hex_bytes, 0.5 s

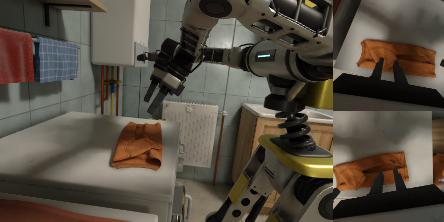R -65 131 801, -37 93 -2, -7 0 100, 28. L -34 134 622, -48 87 1, 1 0 100, 27. Base. Camera 1120, 2 22 98, 100 -8 0

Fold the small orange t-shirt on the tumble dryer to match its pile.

8BC2E69C68015F6804C9469B69892B84D9A979EC77800800800
